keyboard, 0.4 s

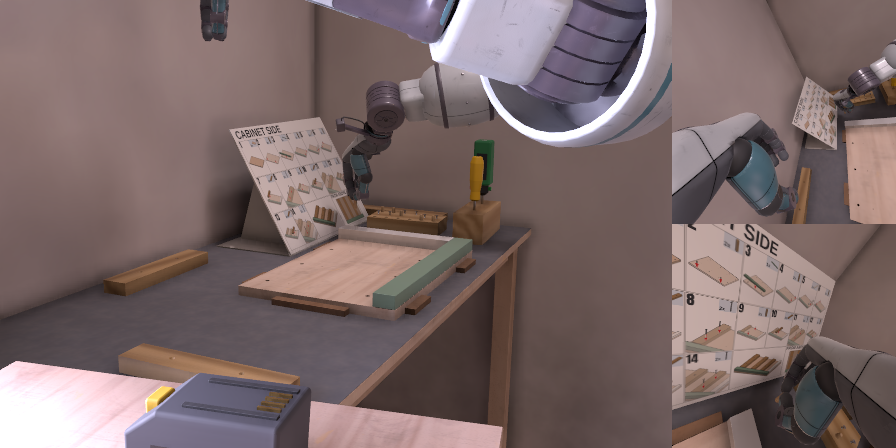R 50 312 1697, 0 100 1, -28 -1 96, 0, tips 24 46 133, 28 68 136, 9 55 81. L -201 -54 1299, 0 100 -1, 19 0 -98, 46, tips 21 -25 153, 29 -91 154, 6 -92 155. Base. Camera 1259, 0 21 98, 100 0 0

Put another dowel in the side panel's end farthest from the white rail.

R> a46 f3 s105 q4
